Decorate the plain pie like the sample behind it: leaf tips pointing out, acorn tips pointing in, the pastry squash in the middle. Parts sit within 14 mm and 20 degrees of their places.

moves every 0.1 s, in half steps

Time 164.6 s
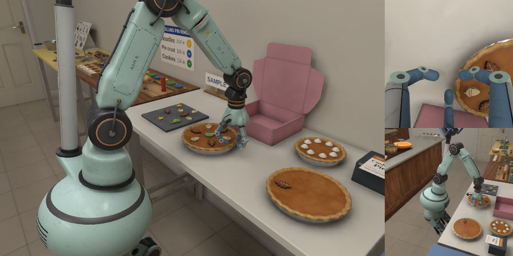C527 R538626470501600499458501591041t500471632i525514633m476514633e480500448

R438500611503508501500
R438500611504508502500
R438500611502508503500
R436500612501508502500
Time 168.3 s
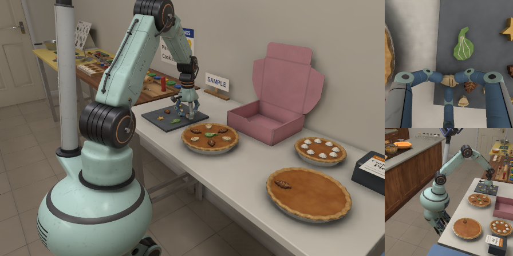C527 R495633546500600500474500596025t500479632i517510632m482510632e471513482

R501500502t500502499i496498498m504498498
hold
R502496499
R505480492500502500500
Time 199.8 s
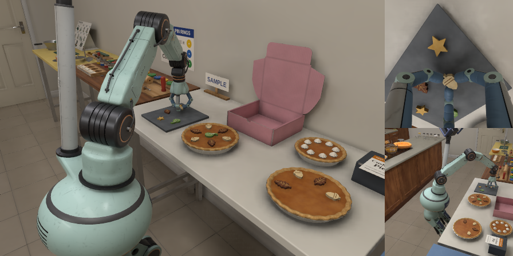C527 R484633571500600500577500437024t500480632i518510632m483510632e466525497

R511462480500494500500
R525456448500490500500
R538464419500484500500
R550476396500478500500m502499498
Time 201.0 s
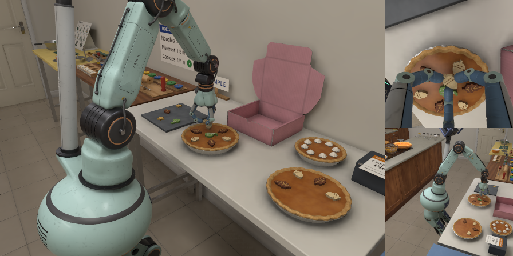C527 R513624511499600501599501485023t500480632i518510632m483509631e472501460

R557500385497462499500
R559502384497462499500
R559500384497462499500
R559500384496460498500
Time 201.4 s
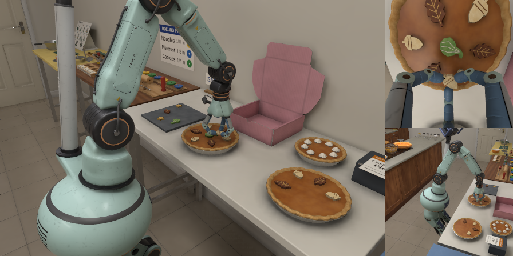C527 R527624482499600501599501517023t500480632i518510632m484509631e474498451

R558500387496462498500
R557500385497462499500
R557500385497462499500
R561500383497464499500
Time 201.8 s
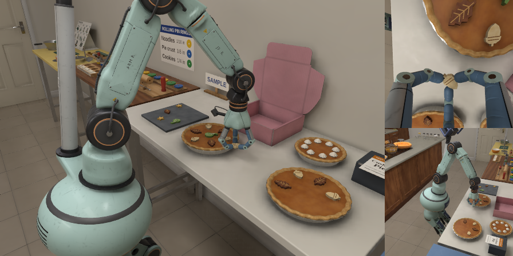C527 R540624457499600501590500544023t500480632i518510632m484509631e478498444

R559502384497466499500
R559500384497466499500
R559500384497466499500
R560500386496470498500m502499499
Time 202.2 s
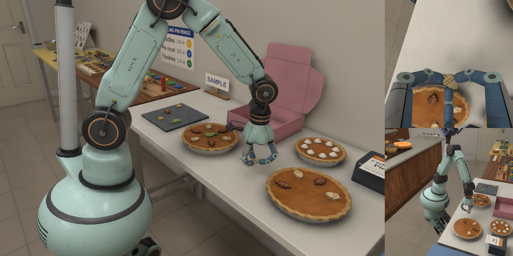C527 R552624432499600501576500565023t500480632i518510632m484509631e486501437

R559500384497472499500
R560502386497474499500
R558508389497478499500
R550516403497482499500
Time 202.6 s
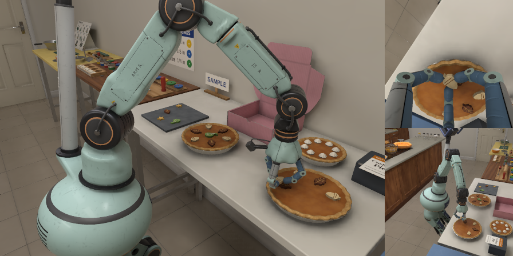C527 R564625408499600501564500577023t500480632i518510632m483509631e496507428

R540526426497486499500
R524532458497492499500
R510534482m501500500
R504522495t500501500i499499500
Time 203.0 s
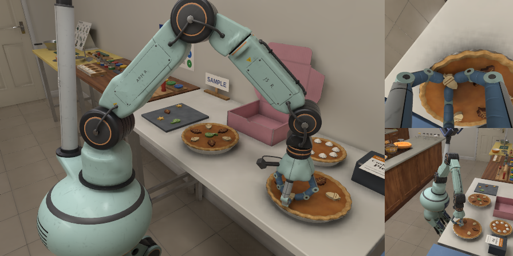C527 R568632400499600500560501580023t500480632i518510632m483509632e503513422

Rt500499500i501501500m499501500
Rt500496500i503502500m497502500
Ri503502500
Rm497501500
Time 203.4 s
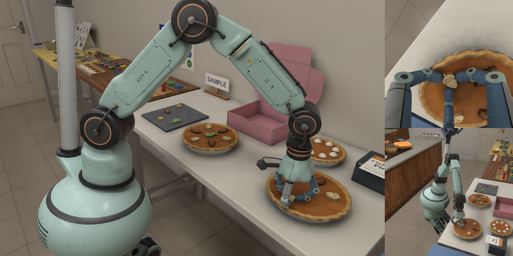C527 R569632400500600499560501580028t500478631i520511632m481510632e503513422

Rt500497501i501500500
hold
hold
Rt500497501
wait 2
R496482505
R489466513t500492502i504503500m495503500
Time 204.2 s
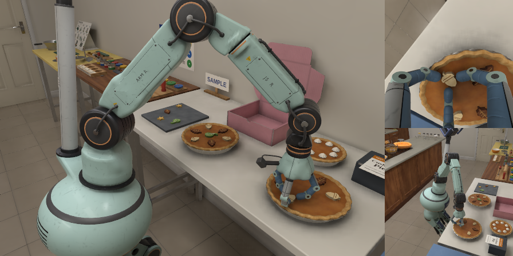C527 R568629400500600499560501580033t500474632i521511632m479511632e502512422

R473464541502506499500t500494501m495504500
R455472573502510499500t500497500i504503500m496503501
R443484592500514500500
R437494602501516502500
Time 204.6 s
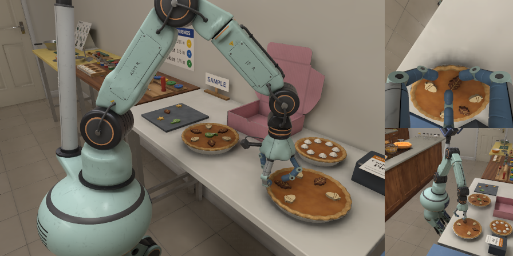C527 R558624417500600499566500575043t500470633i525514632m475514633e493505429

R435498603503518501500m499501500
R435500603503520501500
R434500604503522501500
R435502606503524501500
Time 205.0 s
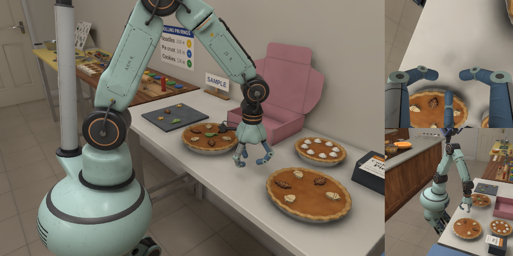C527 R544624439501600500577500564044t500470633i526515632m474515633e482499438

R436502605503524501500
R436500605501524502500
R435500606503526501500
R434500604503526501500
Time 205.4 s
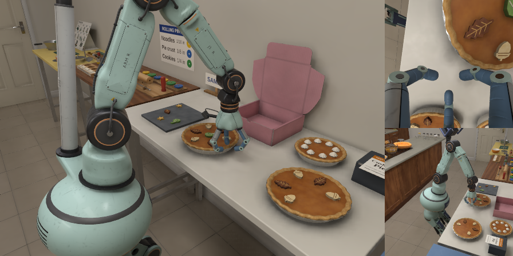C527 R530624462501600499588500548044t500470633i526515632m474515633e473496443

R435500606503526501500
R436500608503526501500
R436500608504528502500
R436500605504528502500
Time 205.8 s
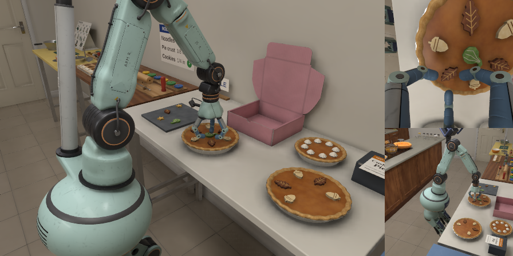C527 R515624484501600499595500530044t500470633i526515632m474515633e468495448

R435500606503526501500
R436500608503524501500
R436500608504524502500
R437500607504524502500
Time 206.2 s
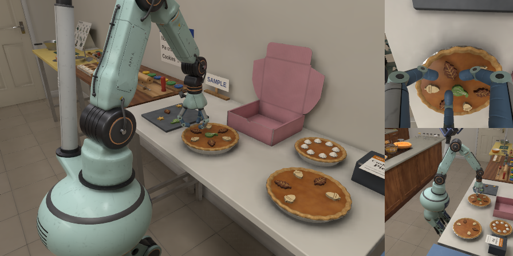C527 R503624504501600499599499514044t500470633i526515632m474515633e467497455

R436500608503522501500
R434502609501520502500
R436506605502518503500
R441512600502518503500
